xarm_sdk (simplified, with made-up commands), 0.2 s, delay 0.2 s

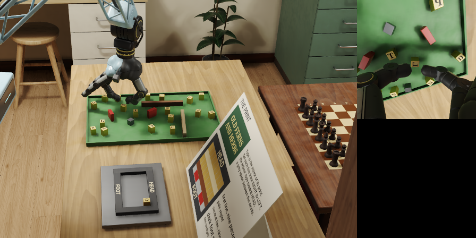R 489 358 46, -7 2 -100, -97 24 7, 18, tips 0 -22 158, 30 125 157, 0 19 160, -30 125 157. Camera 698 -1245 1030, -1 84 -55, 100 3 3
arm.set_servo_cartesian([488.8, 358.3, 46.2, 175.8, 0.0, -103.8])
arm.set_gripper_position(100)
arm.move_thumb(0.0, -21.8, 158.0)
arm.move_index(30.3, 124.9, 156.6)
arm.move_middle(0.0, 19.4, 160.1)
arm.move_ring(-30.3, 124.8, 156.7)

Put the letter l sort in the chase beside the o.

arm.set_servo_cartesian([489.3, 357.7, 28.7, 175.9, 0.0, -104.0])
arm.set_gripper_position(101)
arm.move_thumb(0.0, -21.7, 158.0)
arm.move_middle(0.0, 19.7, 160.5)
arm.move_ring(-30.3, 124.9, 156.6)
